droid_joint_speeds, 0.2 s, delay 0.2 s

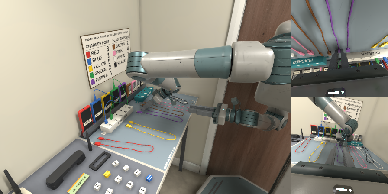R joints -4 5 -78 123 -73 -67 -123, 371 133 113, 96 28 -10, 28 -96 1, 26. L joints 85 26 -123 108 -149 83 -53, 672 200 19, 64 30 -71, -41 91 1, 11. Torso joints 727. Base. Camera 7 814 569, 64 -61 -46, -69 -72 -1

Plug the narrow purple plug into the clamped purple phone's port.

[0.00, -0.01, 0.00, 0.02, 0.01, -0.01, -0.02, 0.80, 0.27, 0.06, 0.05, 0.21, 0.23, 0.08, -0.07, 1.00, -0.007, 0.000, 0.000, 0.00]
